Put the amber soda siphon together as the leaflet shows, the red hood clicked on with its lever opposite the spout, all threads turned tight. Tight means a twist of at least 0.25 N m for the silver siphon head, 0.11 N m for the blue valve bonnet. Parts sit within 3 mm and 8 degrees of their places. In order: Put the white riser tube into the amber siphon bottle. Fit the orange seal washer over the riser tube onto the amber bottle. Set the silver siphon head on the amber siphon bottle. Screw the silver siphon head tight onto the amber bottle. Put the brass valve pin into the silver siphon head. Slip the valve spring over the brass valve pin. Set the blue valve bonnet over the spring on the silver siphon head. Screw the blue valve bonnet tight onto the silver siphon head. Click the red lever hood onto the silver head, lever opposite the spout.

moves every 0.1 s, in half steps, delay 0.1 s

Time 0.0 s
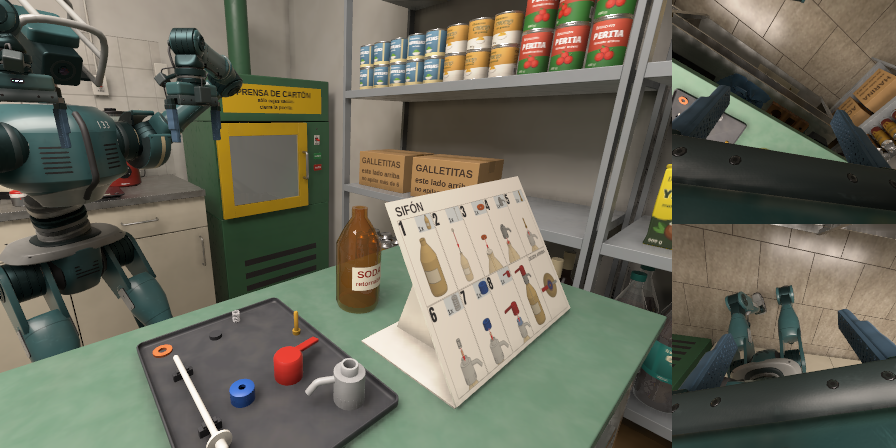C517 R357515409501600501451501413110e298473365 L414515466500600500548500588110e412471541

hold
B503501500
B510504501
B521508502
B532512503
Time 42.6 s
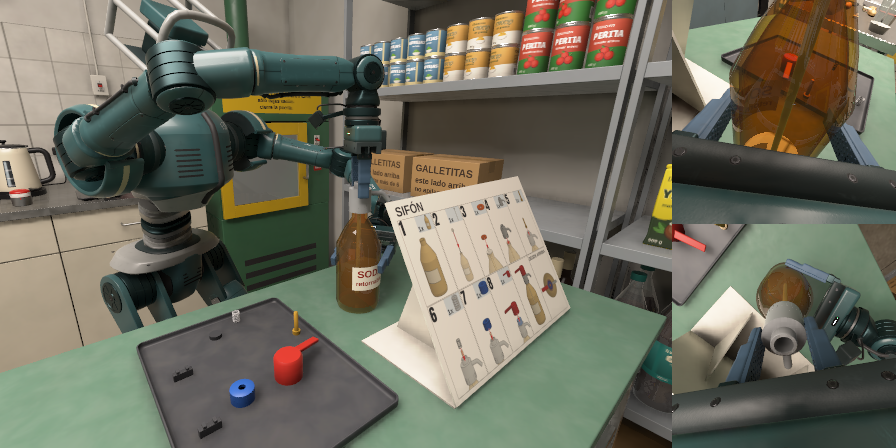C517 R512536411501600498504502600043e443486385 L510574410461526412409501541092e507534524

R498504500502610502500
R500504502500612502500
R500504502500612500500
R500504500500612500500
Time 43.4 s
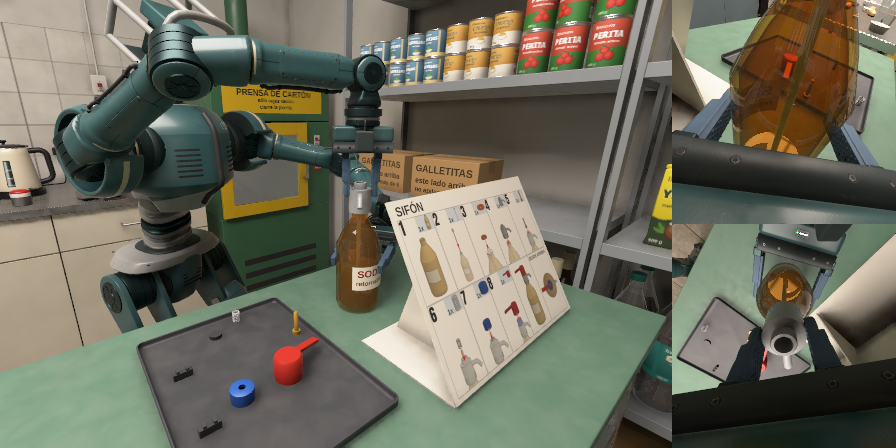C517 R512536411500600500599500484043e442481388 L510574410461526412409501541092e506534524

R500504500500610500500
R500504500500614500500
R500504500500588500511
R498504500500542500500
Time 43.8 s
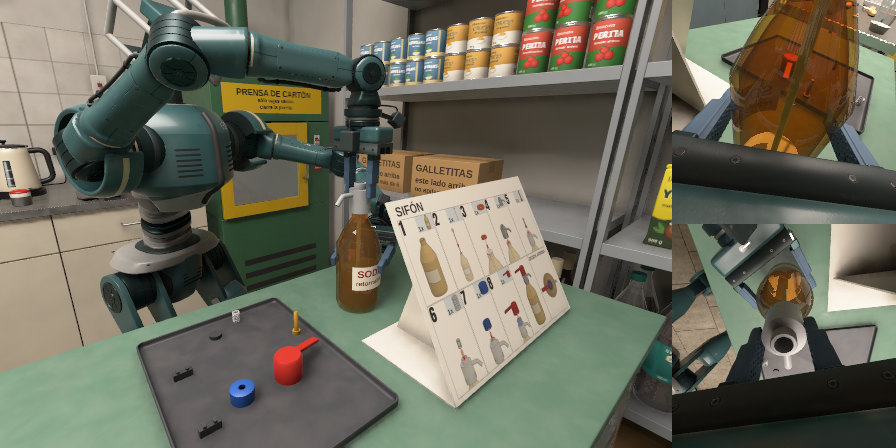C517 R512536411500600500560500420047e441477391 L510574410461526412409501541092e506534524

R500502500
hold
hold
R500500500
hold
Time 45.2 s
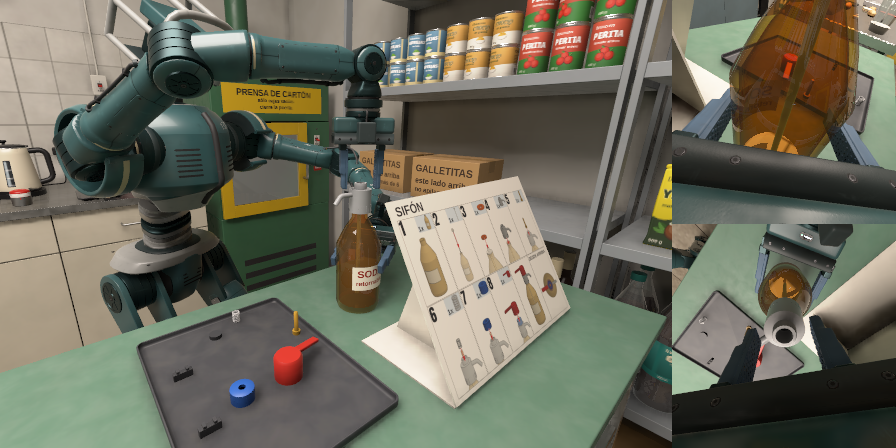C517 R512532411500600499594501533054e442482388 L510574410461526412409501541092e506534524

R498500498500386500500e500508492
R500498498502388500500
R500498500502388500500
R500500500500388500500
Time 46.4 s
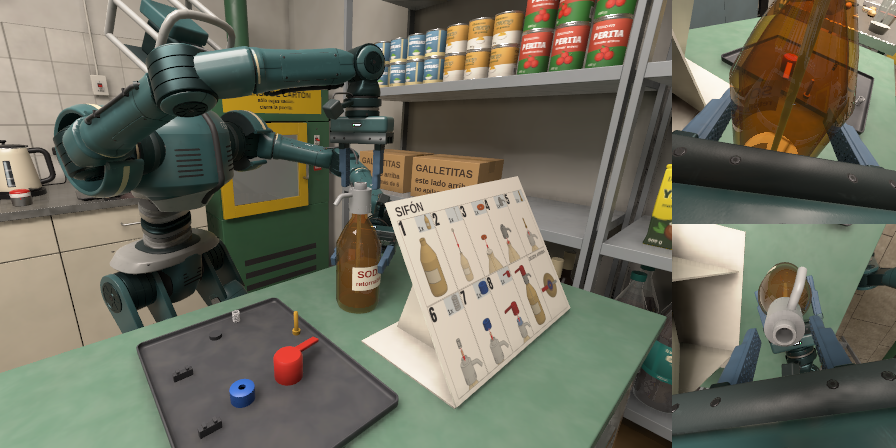C517 R512532411501600499403501525054e444489384 L510574410461526412409501541092e506534524

R500500500500386500500
R500500500500388500500
R500500500500388500500
R500500500500388500500
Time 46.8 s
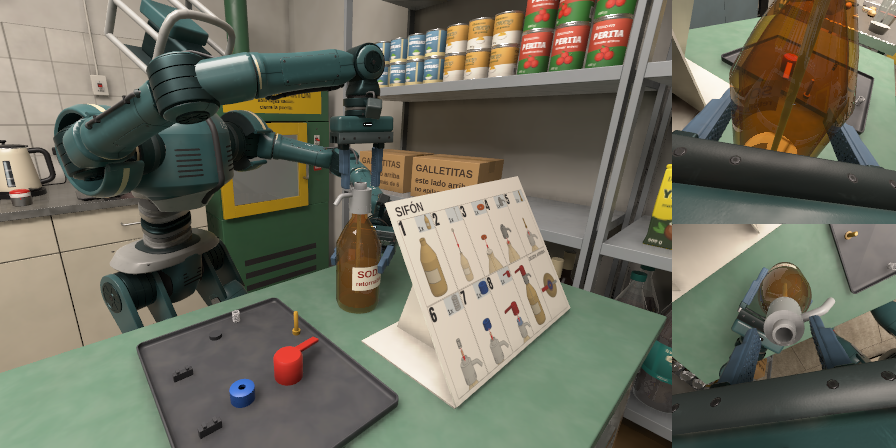C517 R512532411501600499418501443054e444492383 L510574410461526412409501541092e506534524

R500500502500388500500
R500502502500388500500
R500518500500392500500e501512496
R500530500500404500460e501514494
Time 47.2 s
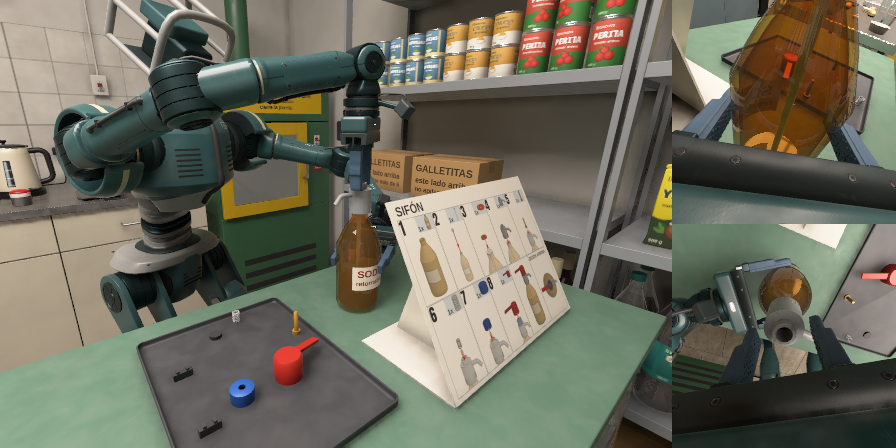C517 R512532411501600500487500401054e445494382 L510574410461526412409501541092e506534524

R500522500500442500460
R500508500500480500460
R500502500500498500460
R500502500500510500490
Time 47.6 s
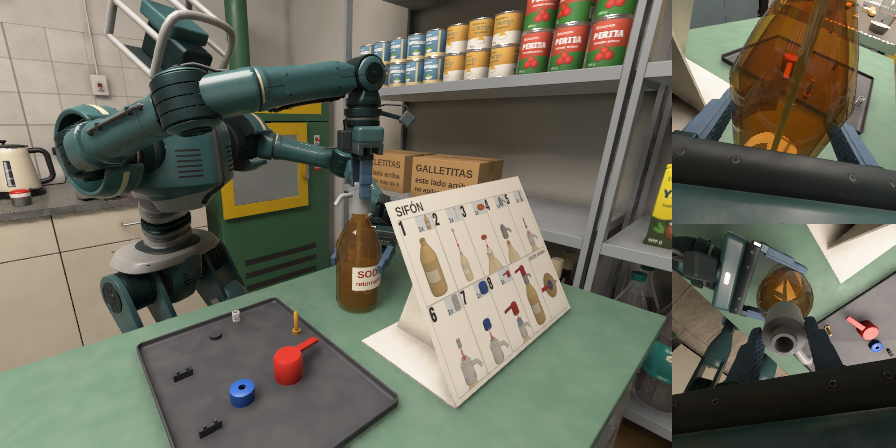C517 R512536411501600500523500403044e445496382 L510574410461526412409501541092e506534524

R500502500500548500490
R500502500500588500490
R500502500500608500500
R500502500500614500500
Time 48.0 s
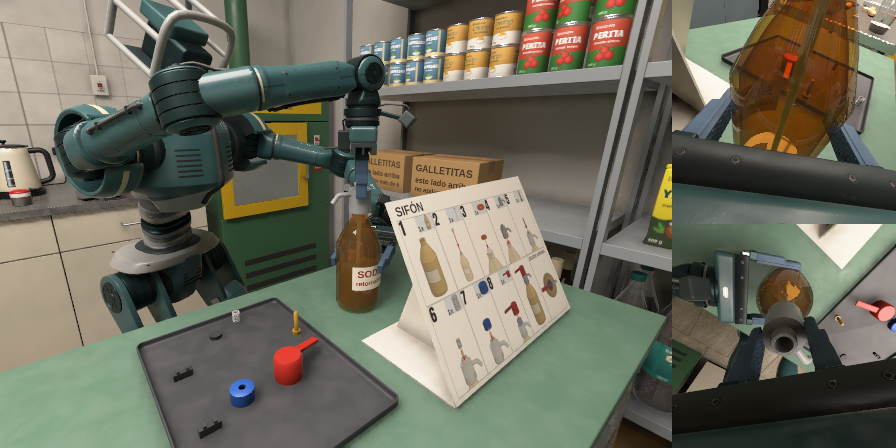C517 R512536411501600500478500402044e445495382 L510574410461526412409501541092e506534524

R500502500500614500500
R500502500500612500500
R498502500500612502500
R498502500500612502500e496486503
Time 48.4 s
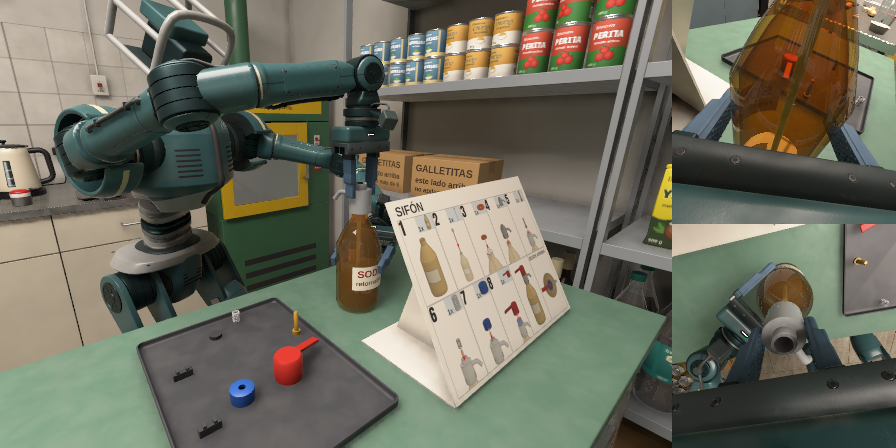C517 R512536411501600499412501452044e444493382 L510574410461526412409501541092e506534524

R498504500500612500500
R498504500500610500500
R500504500500612502500
R500504500500614502500
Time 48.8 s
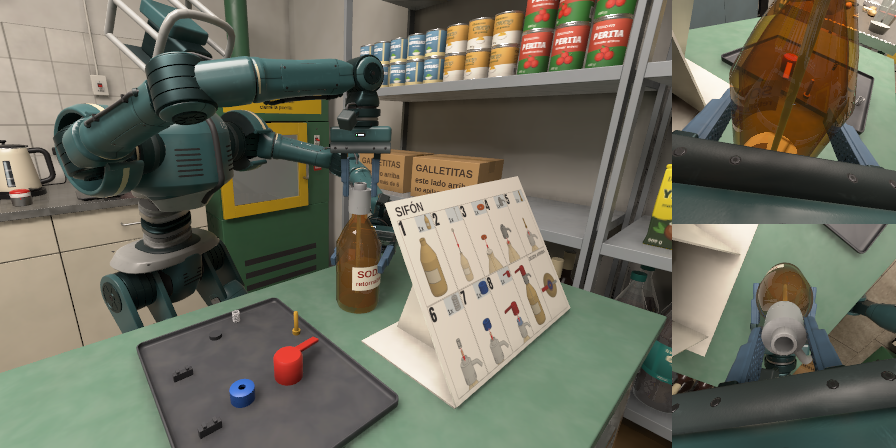C517 R512536411501600499406502533044e444491383 L510574410461526412409501541092e506534524

R498504500500612500500
R498504500500614500500
R498504500500614500500e497484507
R500504500500612502500
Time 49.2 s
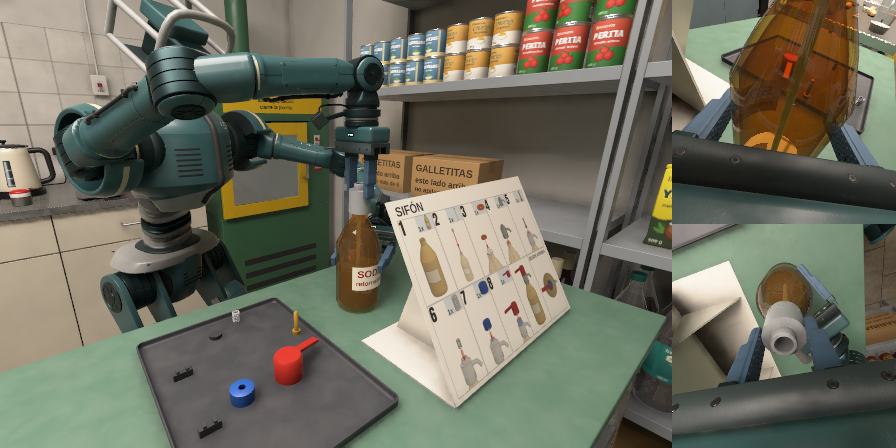C517 R512536411501600499463502593044e443488384 L510574410461526412409501541092e506534524

R500504500500610502500
R498504500500612500500
R498504500500614500500
R500504500500614502500
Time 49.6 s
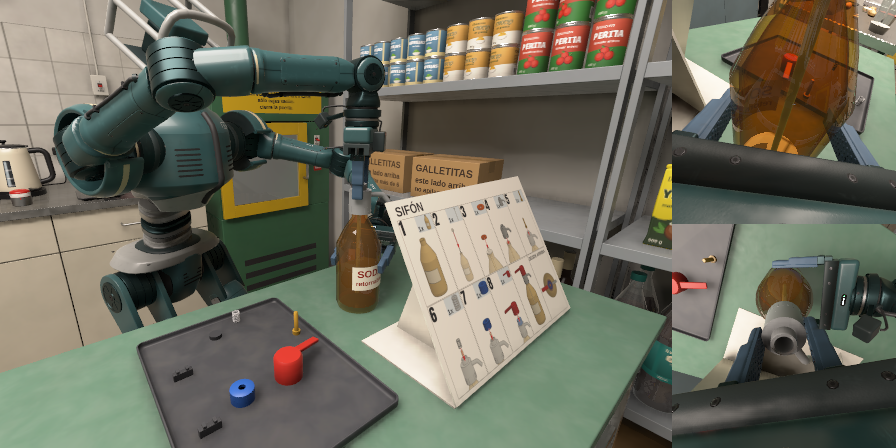C517 R512536411500600499544501590044e442485385 L510574410461526412409501541092e506534524

R500504500500610502500
R500504500500610500500e496484511
R500506500500612500500
R500506500500612502500
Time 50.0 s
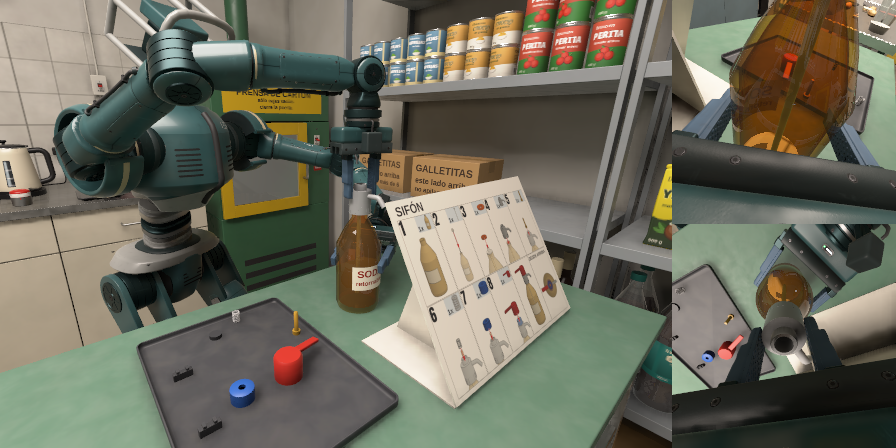C517 R512536411500600500596500527044e442482387 L510574410461526412409501541092e507534524

R500506500500614502500
R498506500500612502500
R498506500500612502500
R498506500500604502511
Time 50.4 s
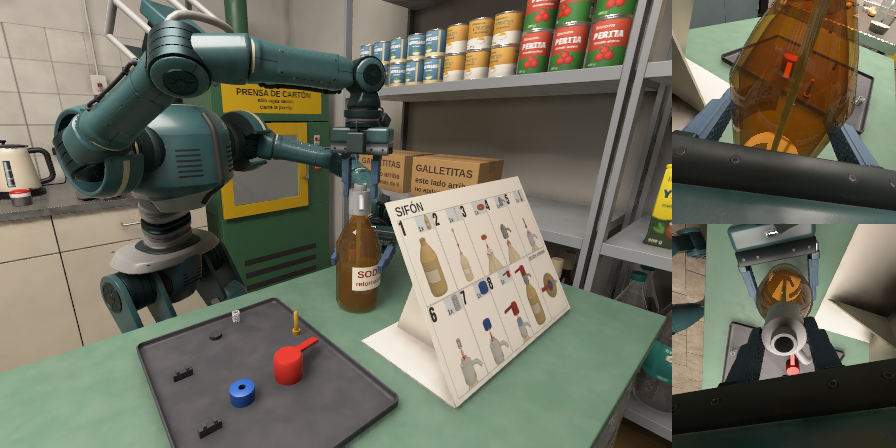C517 R512536411501600500584499445044e441479389 L510574410461526412409501541092e506534524

R498506500500564502500
hold
R502500500500504500500
hold
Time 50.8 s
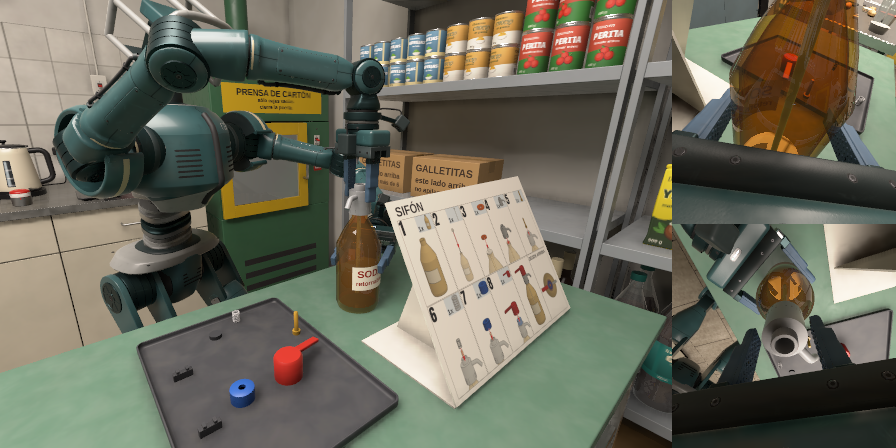C517 R512537411500600500556500417055e441479390 L510574410461526412409501541092e507534524

hold
R500482500500450500500
R500468500500402500500
R498476498500386500500e501502496
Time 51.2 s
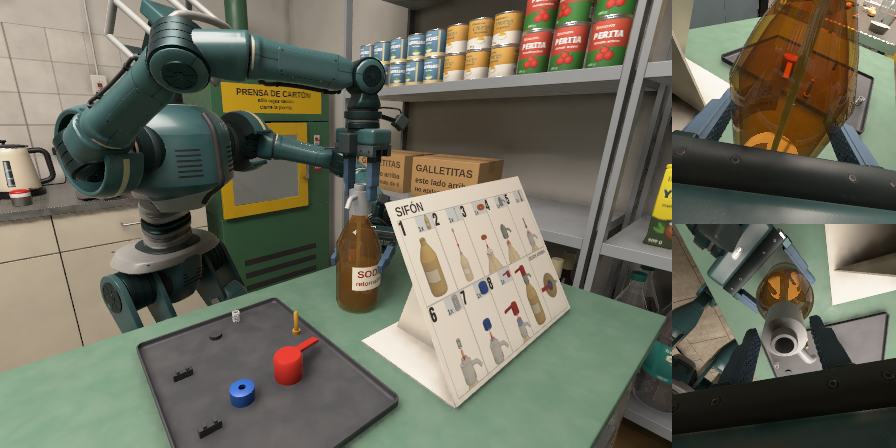C517 R512535411500600500575500434055e441479390 L510574410461526412409501541092e507534524

R498492500500384500500
R500498500500384500500
R500500500500384500500
R500500500500384500500
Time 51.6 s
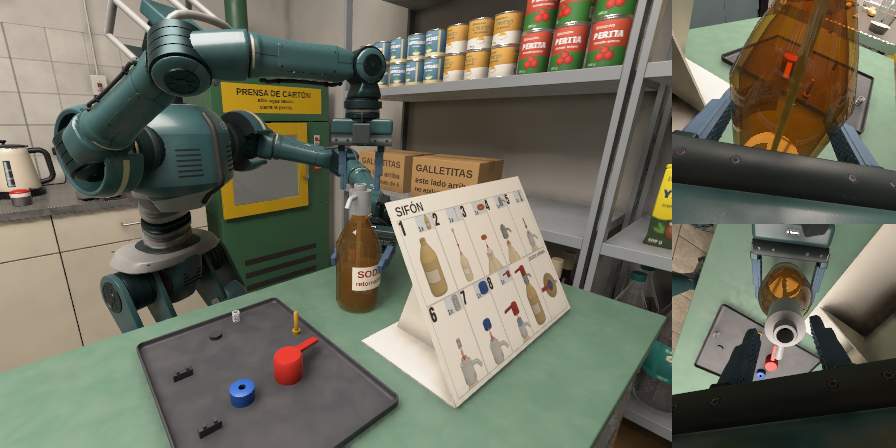C517 R512532411500600500599500514055e442481388 L510574410461526412409501541092e506534524

R498500500500386500500
R500500500502384500500
R500500500502386500500
R500500500500386500500
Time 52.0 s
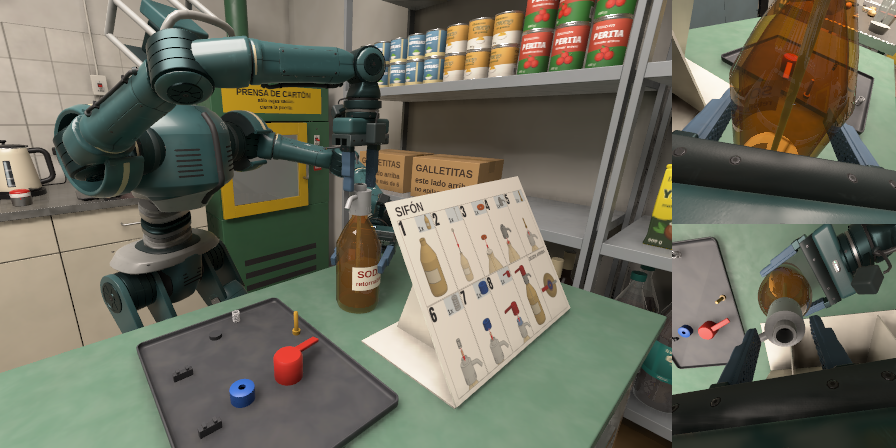C517 R512533411500600499554501584055e442485386 L510574410461526412409501541092e506534524

R500500500500386500500
R500500500500386500500e501506496
R502500498500384500500
R500500498500384498500
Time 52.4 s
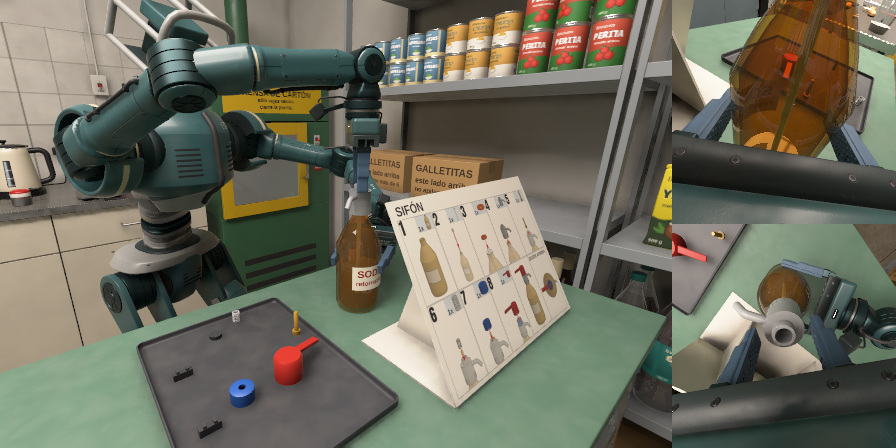C517 R512532411500600499472501596055e443487385 L510574410461526412409501541092e506534524

R500504500502384500500
R500516500500384500500
R502528500500394500460
R500524500500432500460
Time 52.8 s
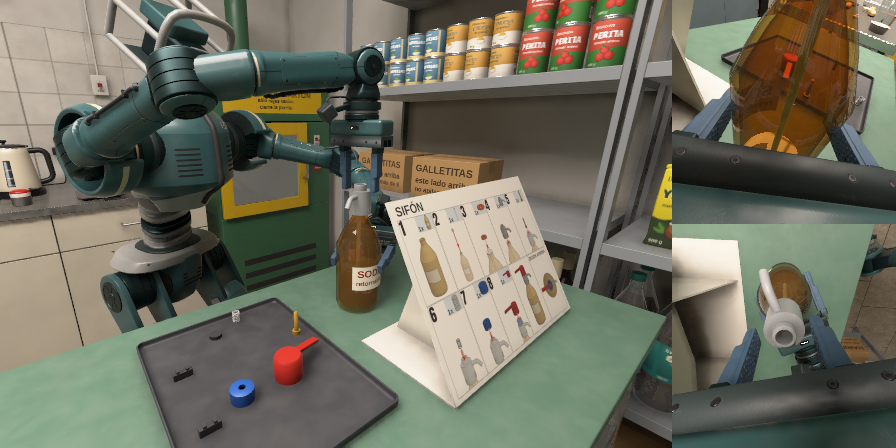C517 R512535411501600499409501541055e444491383 L510574410461526412409501541092e506534524

R500508500500476500460
R500502500500496500460
R500502500500508500490
R500502500500544500490
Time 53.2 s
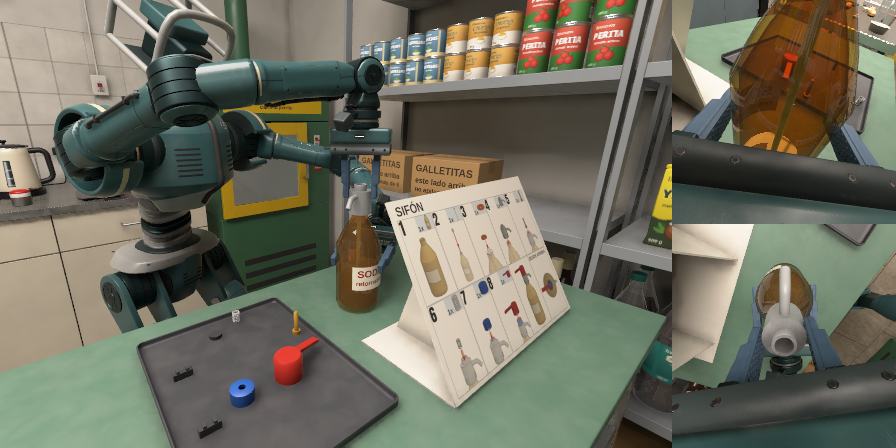C517 R512537411501600499402501522044e444492382 L510574410461526412409501541092e506534524

R498502500500582500490
R498502502500600500500e495484505
R500502502500602500500
R500502500500600500500
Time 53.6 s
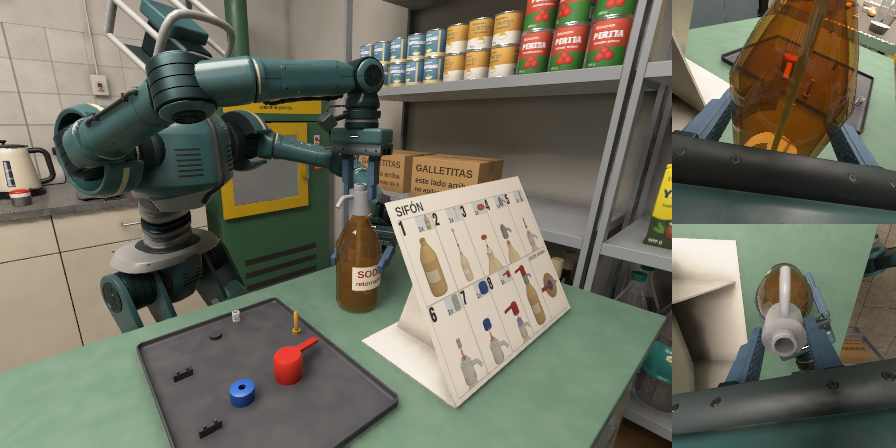C517 R512537411501600499432501574044e443489383 L510574410461526412409501541092e506534524

R500502500500602500500
R500502500500602500500
R500502500500602500500
R500502500500604500500
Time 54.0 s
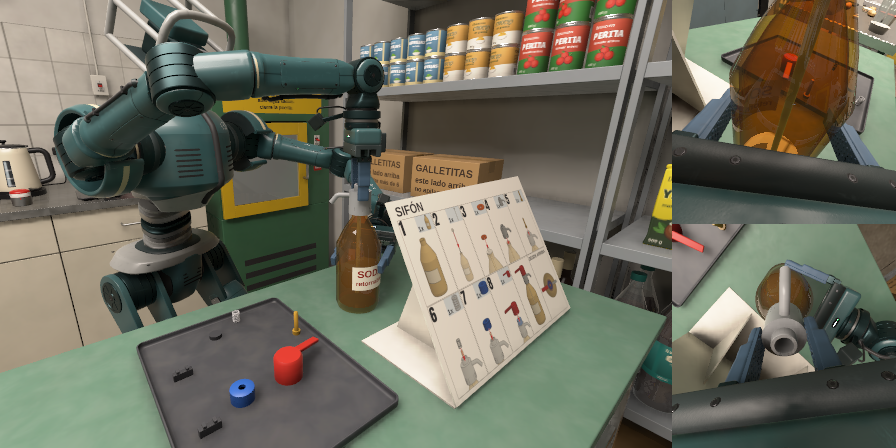C517 R512537411501600499502501600044e443487384 L510574410461526412409501541092e506534524

R500502500500604502500
R500502500500602502500
R500504500500602502500e498484511
R500504500500602500500
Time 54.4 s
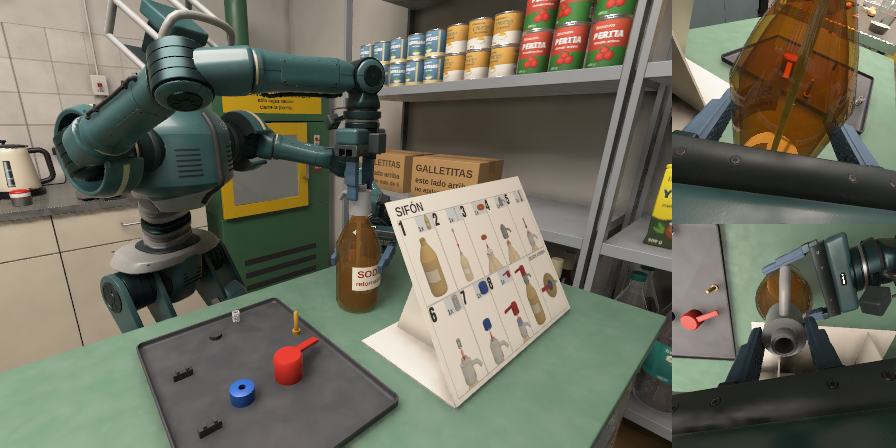C517 R512537411500600499571500570044e442485386 L510574410461526412409501541092e506534524

R500504500500602500500
R500504500500602502500
R500504498500602502500
R500504498500608502500
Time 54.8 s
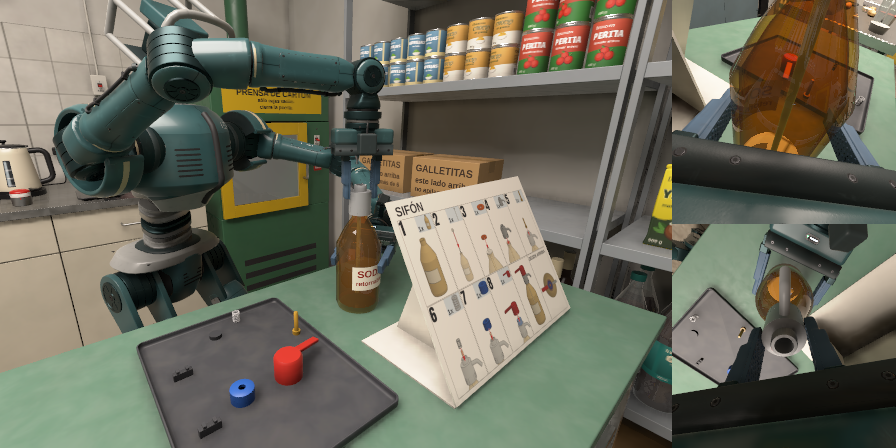C517 R512537411500600500600500501044e442482387 L510574410461526412409501541092e506534524

R500504498498606502500
R498504498498596502500
R498504498500578502500
R498504498500546502500
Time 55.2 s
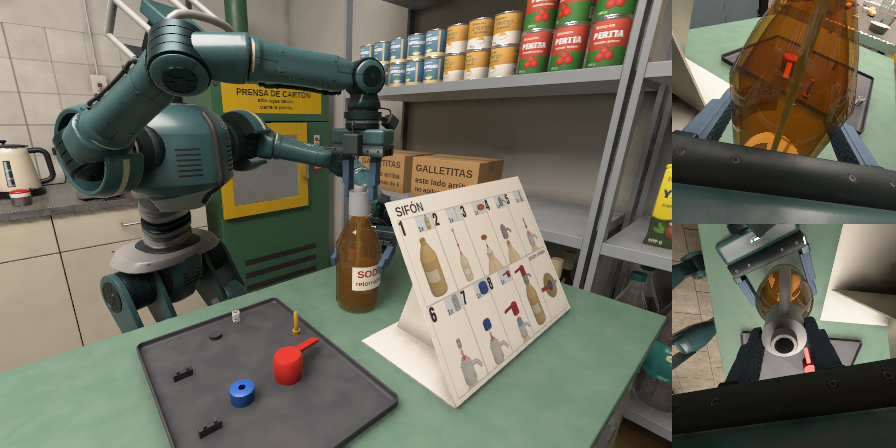C517 R512537411501600500575499434044e441479389 L510574410461526412409501541092e506534524

hold
hold
L502500500500496500500
R500504500500504502517
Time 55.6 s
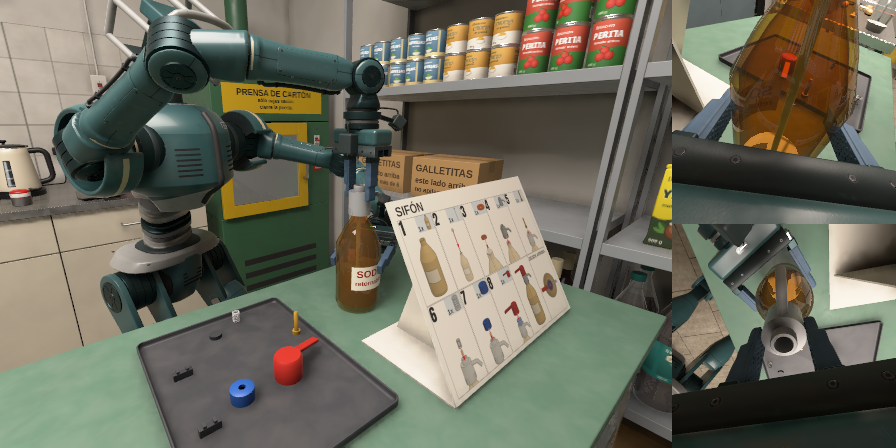C517 R512537411501600500567500425043e441479389 L510574410459526412409501542092e507534523

hold
hold
hold
R500496500
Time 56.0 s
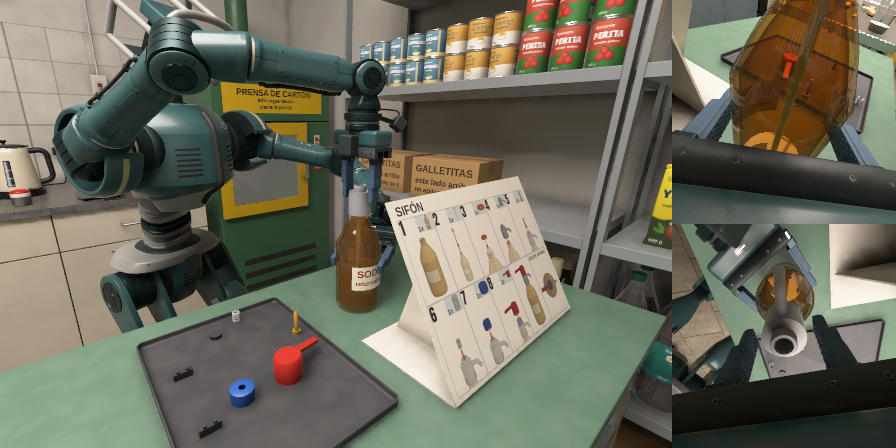C517 R512538411500600500565500424060e441479389 L510574410460526412409501541092e506534524

R500476500
R500452500
R495438495500494498500
R487442486500486500464
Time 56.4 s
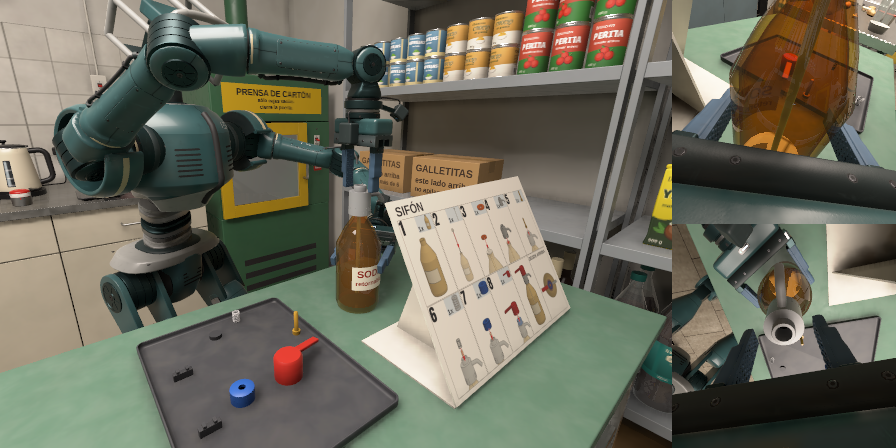C517 R512529411500600500567500425060e440477391 L510574410461526412409501541092e506534524

R472472471500480500500
R457506458500476500500
R446538448500470500500e452492434
R444560444500464500500
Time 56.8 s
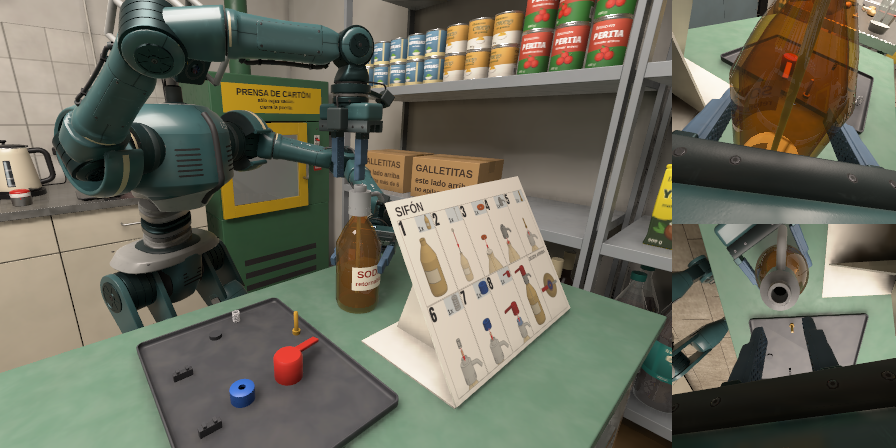C517 R503529402501600500579500439031e432474381 L510574410461526412409501541092e506534524

R444572446500460500500
R446578446500458500500
R449582449500458500500
R452584455500460500500
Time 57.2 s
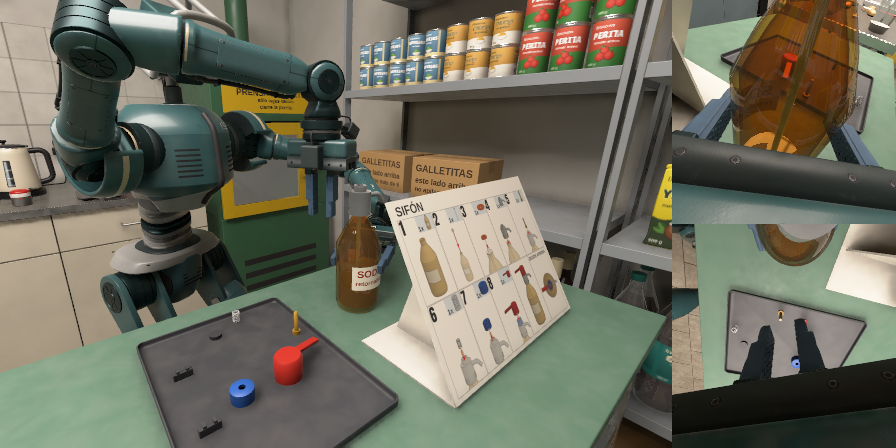C517 R491546391501600500594500466024e422479366 L510574410461526412409501541092e507534524

R457588460500462500500
R462592463500464500500
R470594473500466502500
R480588484500472500500
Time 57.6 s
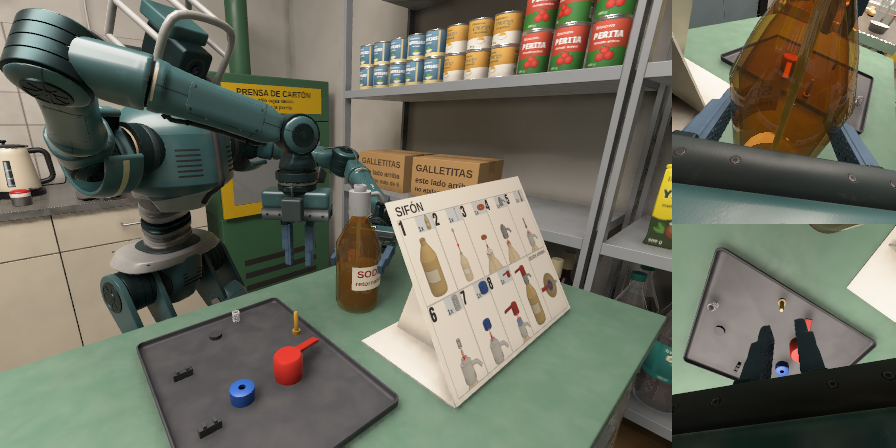C517 R483566383500600500600500493024e418488357 L510574410461526412409501541092e507534524

R490572492500484500500
R498550498500494500500e508536490
R500528500e505526493
hold
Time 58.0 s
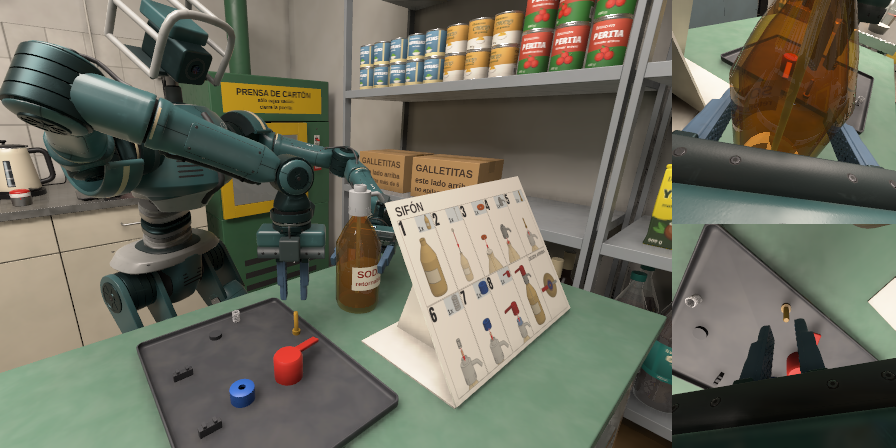C517 R481578382500600500600500501024e419495354 L510574410461526412409501541092e507534524

hold
hold
R504514499
R505530497
R504534499
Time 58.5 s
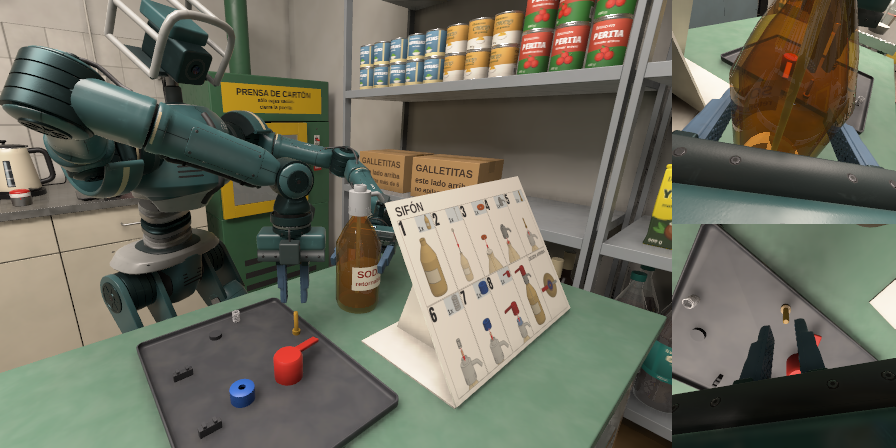C517 R482580382500600500600500501024e420497355 L510574410461526412409501541092e507534524

R502530500
R500528500
R500524500
R500514502
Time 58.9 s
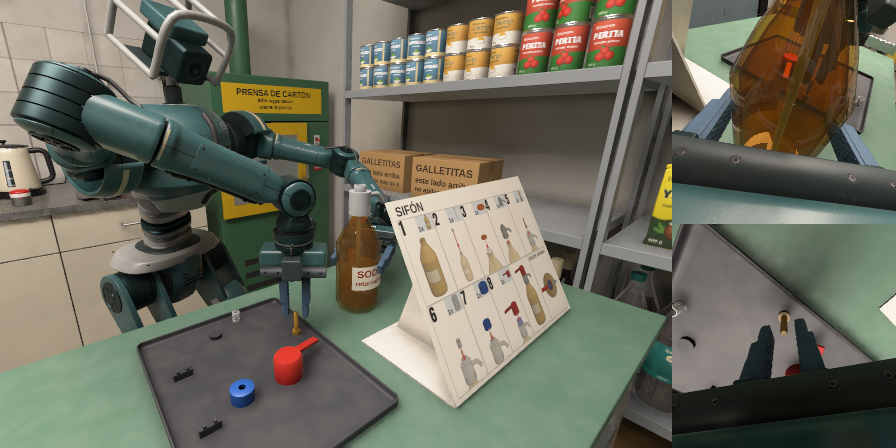C517 R482587382500600500600500501024e421500355 L510574410461526412409501541092e507534524

hold
R500500500
R500500500500500500476
hold
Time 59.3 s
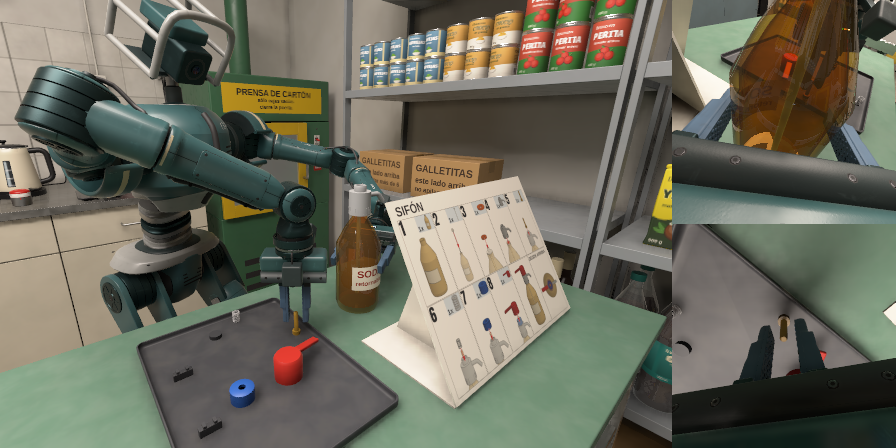C517 R482588382500600500600500501022e422500355 L510574410461526412409501541092e507534524

hold
hold
hold
hold
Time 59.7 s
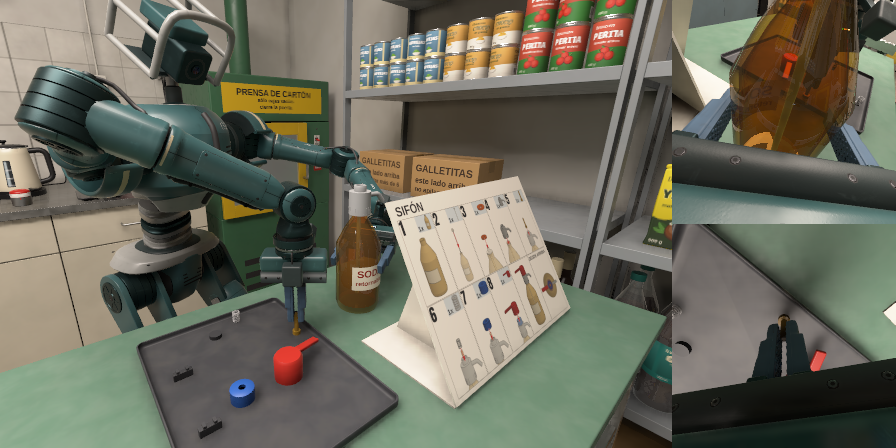C517 R482588382500600500600500501007e422500355 L510574410461526412409501541092e507534524

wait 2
R500476498
R502450500500496500500
R507426505500488500500
R510412510498482500500
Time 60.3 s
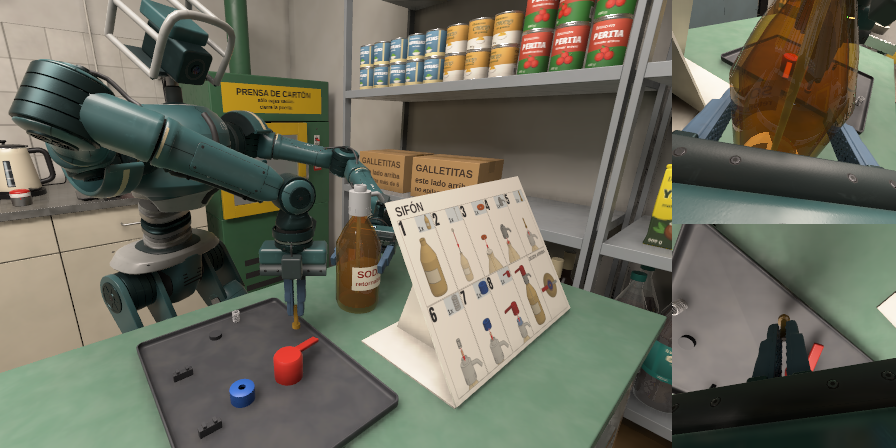C517 R482581382500600500600500503007e420496355 L510574410461526412409501541092e507534524

R518404517498478500500
R523404522500474500500
R528406527500472500500
R530408528500470500500
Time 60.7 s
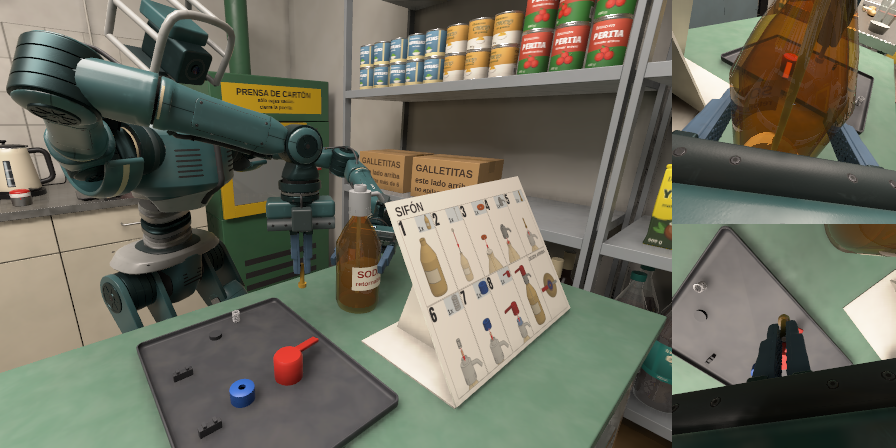C517 R486560386500600500598500521007e420488358 L510574410461526412409501541092e507534524

R533408532500468500500e524464536
R535410534500468500500
R538410537500468500500
R538412537500468500500
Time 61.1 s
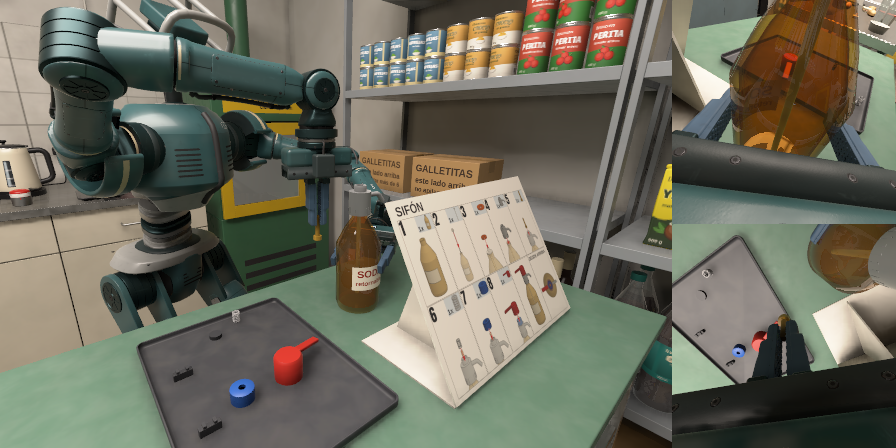C517 R494540393500600500590500543007e426482367 L510574410461526412409501541092e506534524

R538414537500470500500
R539416539500470500500
R541416543500470500500
R543422540500474500500
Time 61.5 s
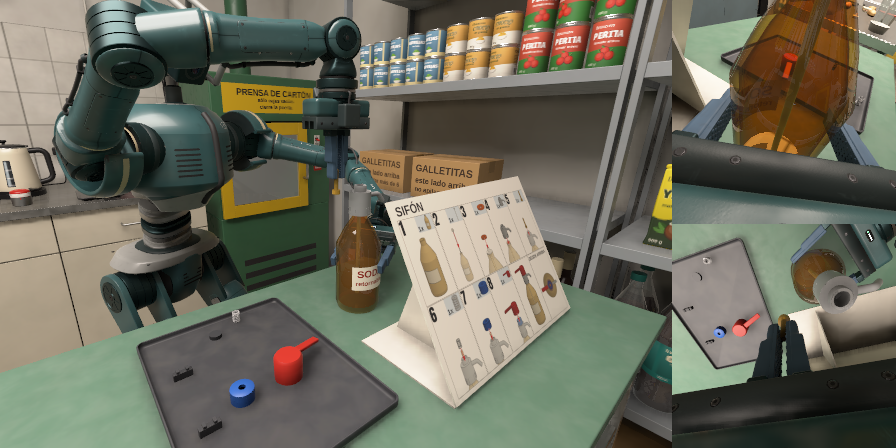C517 R502521401500600500578500563007e434477379 L510574410461526412409501541092e506534524

R541438539500478500500
R536462536500482500500
R528496527500486500500
R520528516500490500500
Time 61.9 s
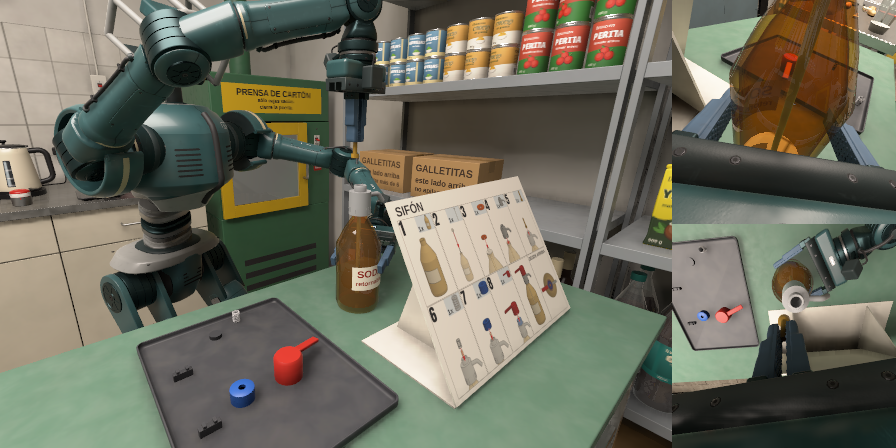C517 R510509410500600500566500575007e442478394 L510574410461526412409501541092e506534524

R509540506500494498500
R502540502
R500524500
R500508500
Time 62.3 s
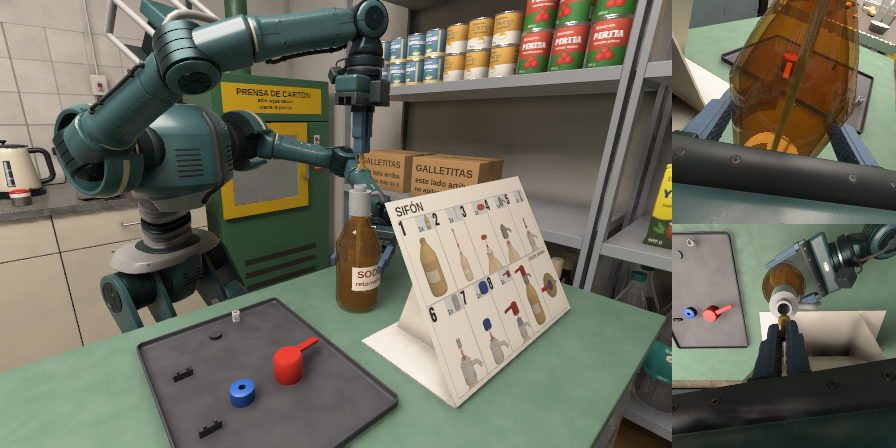C517 R512517411500600500563500577007e442480392 L510574410461526412409501541092e506534524

hold
hold
R498514500
R496528503502500500500
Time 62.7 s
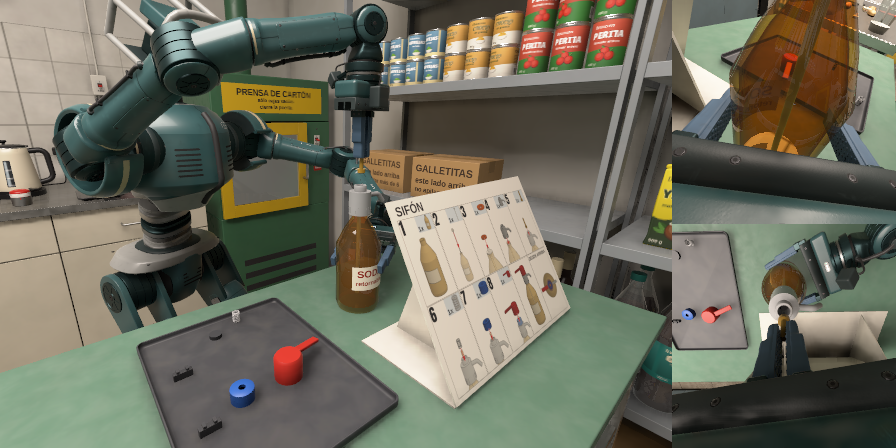C517 R512518411500600500563500577007e442480391 L510574410461526412409501541092e506534524

R498534500
R500532500
R500530500
R500526500
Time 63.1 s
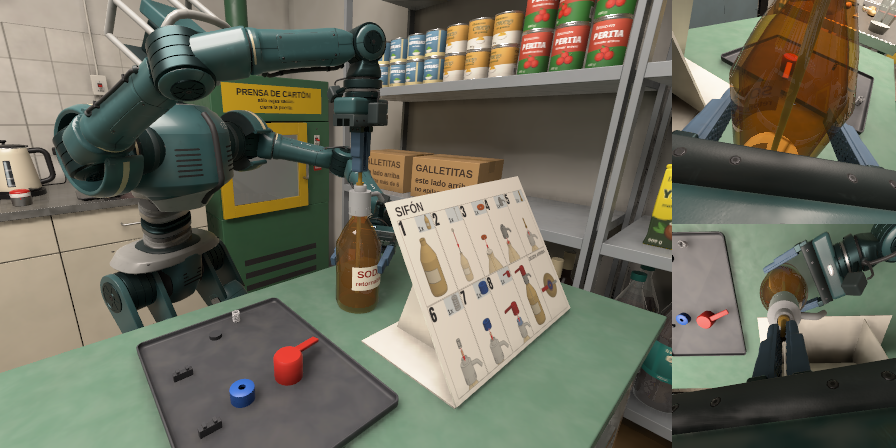C517 R512525411500600500563500577007e442483387 L510574410461526412409501541092e506534524

R500526500
R500520500
R500512500
R500504500500500500517
